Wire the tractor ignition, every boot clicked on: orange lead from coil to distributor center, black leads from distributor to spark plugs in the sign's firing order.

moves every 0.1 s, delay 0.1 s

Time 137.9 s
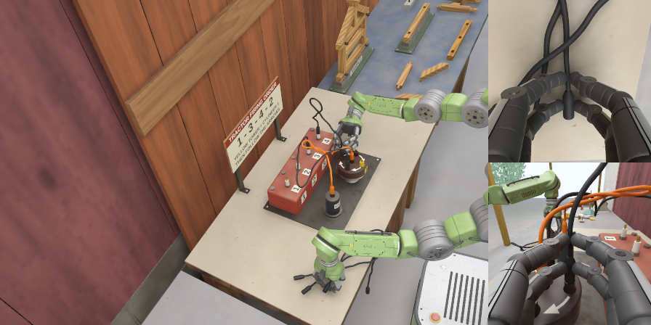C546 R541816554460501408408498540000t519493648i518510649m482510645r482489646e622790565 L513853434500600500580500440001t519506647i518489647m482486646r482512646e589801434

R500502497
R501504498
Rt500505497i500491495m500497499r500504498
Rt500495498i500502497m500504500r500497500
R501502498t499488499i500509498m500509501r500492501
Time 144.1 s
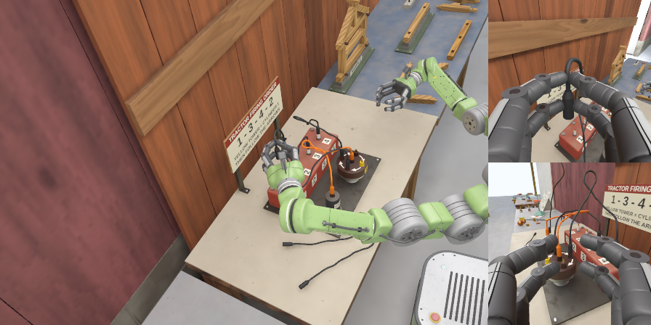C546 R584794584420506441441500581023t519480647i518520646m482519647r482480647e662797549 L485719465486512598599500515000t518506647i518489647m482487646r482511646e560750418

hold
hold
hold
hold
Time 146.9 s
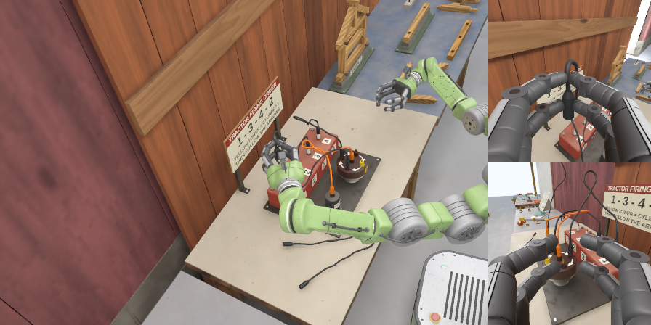C546 R584794584420506441441500581023t519480647i518520646m482519647r482480647e662797549 L485719465486512598599500515000t518506647i518489647m482487646r482511646e560750418

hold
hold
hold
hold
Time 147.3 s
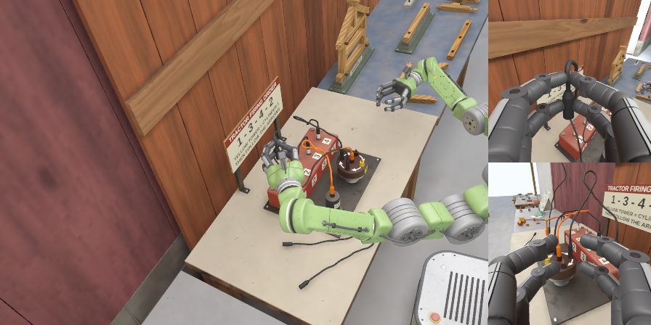C546 R584794584420506441441500581023t519480647i518520646m482519647r482480647e662797549 L485719465486512598599500515000t518506647i518489647m482487646r482511646e560750418

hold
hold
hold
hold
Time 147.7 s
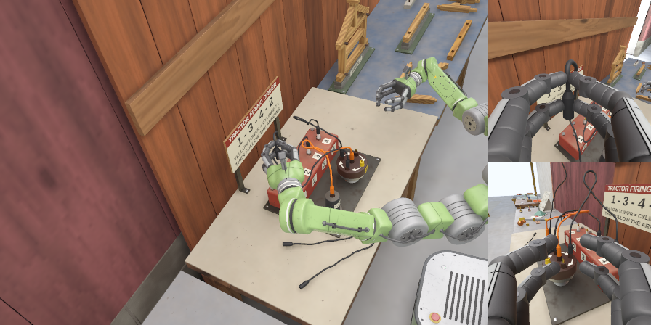C546 R584794584420506441441500581023t519480647i518520646m482519647r482480647e662797549 L485719465486512598599500515000t518506647i518489647m482487646r482511646e560750418

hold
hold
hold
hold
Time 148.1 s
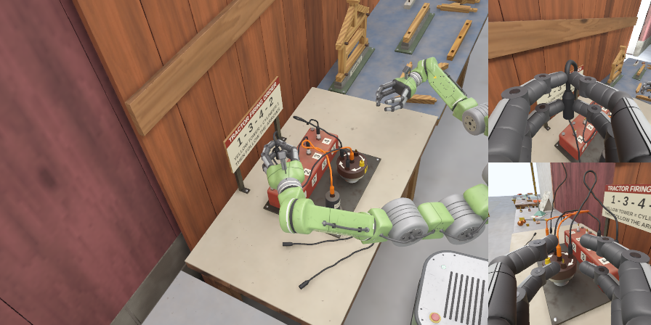C546 R584794584420506441441500581023t519480647i518520646m482519647r482480647e662797549 L485719465486512598599500515000t518506647i518489647m482487646r482511646e560750418

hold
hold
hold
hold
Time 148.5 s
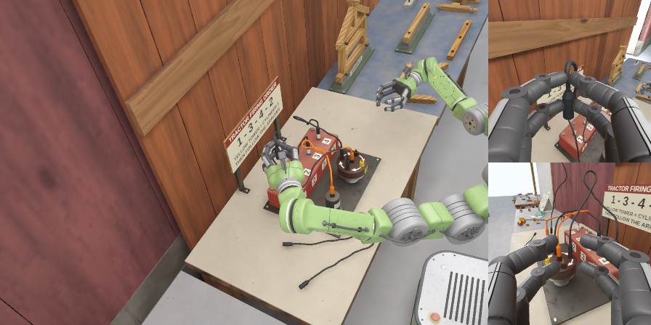C546 R584794584420506441441500581023t519480647i518520646m482519647r482480647e662797549 L485719465486512598599500515000t518506647i518489647m482487646r482511646e560750418

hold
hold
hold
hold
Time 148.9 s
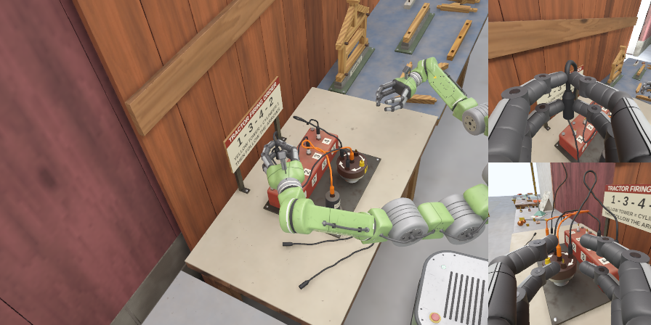C546 R584794584420506441441500581023t519480647i518520646m482519647r482480647e662797549 L485719465486512598599500515000t518506647i518489647m482487646r482511646e560750418

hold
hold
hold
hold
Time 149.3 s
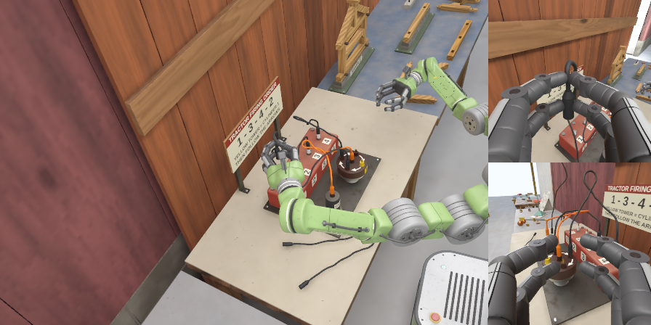C546 R584794584420506441441500581023t519480647i518520646m482519647r482480647e662797549 L485719465486512598599500515000t518506647i518489647m482487646r482511646e560750418

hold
L502499499
L503499496 B501500497
L505499493500499500500 B502501494
L505499491500498500500 B503501492
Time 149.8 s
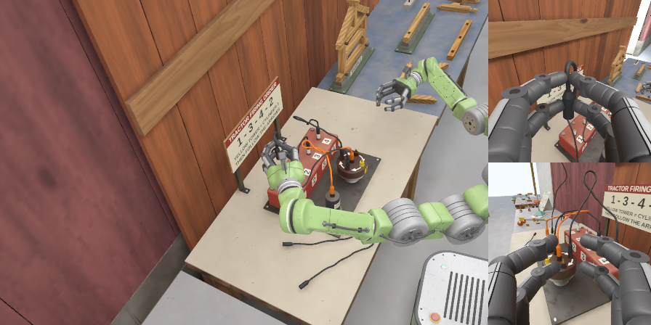C546 R584794584419505441441500581023t519480647i518520646m482519647r482480647e662797549 L486719465486512598599500514000t518506647i518489647m482487646r482511646e560750418

L505499487500498500500 B503502490
L507499484500498500500 B504502488
L509499482500497500500 B504502485
L509499480500497500500 B505502484
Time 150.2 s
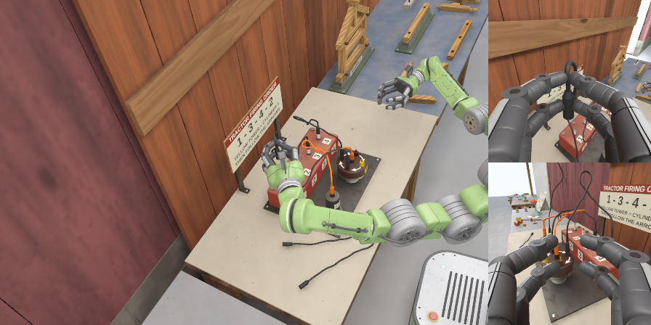C546 R586794587418505444443500582023t519480647i518520646m482519647r482480647e662797549 L485719465486512598599500514000t518506647i518489647m482487646r482511646e559751419

L510499479500497500500 B505503482
L510499476500496500500 B506503480
L511500475501496500500 B506503479
L512499474500496501500 B506503479
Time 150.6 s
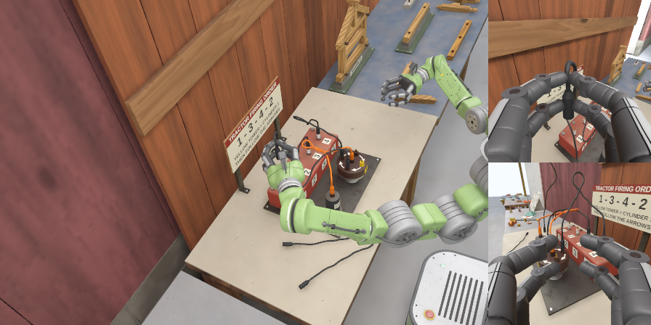C546 R590794591415505448448500585023t519480647i518520646m482519647r482480647e664797549 L485719465485513598599500515000t518506647i518489647m482487646r482511646e557754420

L511499473500496500500 B506503478
L512498472500496500500 B507503477
L512499473500496500500 B507503477
L512500474500496500500 B507503477
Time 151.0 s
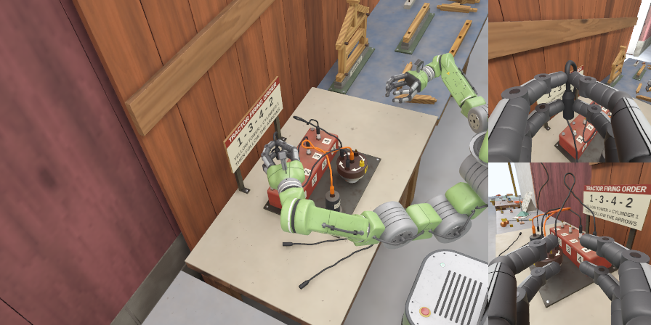C546 R595794596411505454454500589023t519480647i518520646m482519647r482480647e666797549 L486719465485512598599500515000t518506647i518489647m482487646r482511646e555757421

L512499474500496500500 B507504477
L511499474500496500500 B506504478
L510499475500496500500 B506503480
L511499476500497500500 B506502481
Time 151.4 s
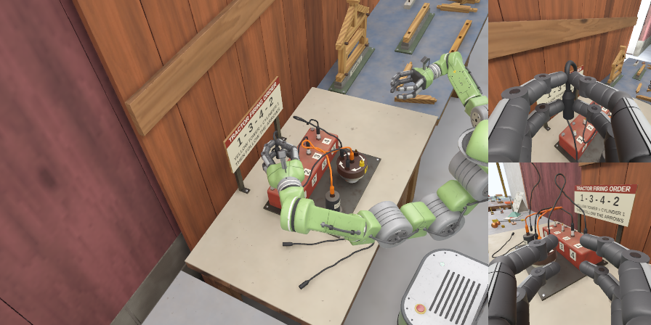C546 R601794601408506460460500592023t519480647i518520646m482519647r482480647e668797549 L485719466486512598599500515000t518506647i518489647m482487646r482511646e552759423

L510499479500497500500 B505502482
L509499482500497500500 B504502483
L508499483500498500500 B504502486
L507499485500498500500 B504502488
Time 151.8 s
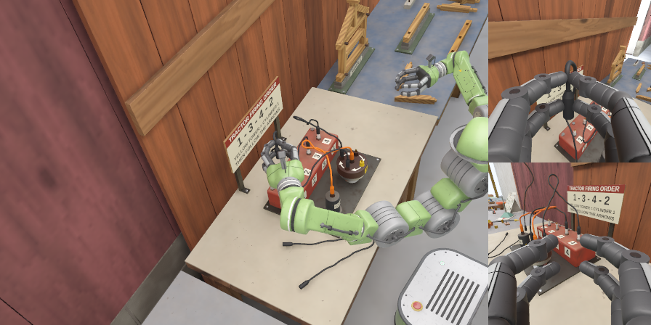C546 R606794604406506466466500594023t519480647i518520646m482519647r482480647e670797549 L486719466486512598599500514000t518506647i518489647m482487646r482511646e550760425

L506499488 B503502490
L505499491500499500500 B502502492
L504499494 B502501495
L503498496 B501500497
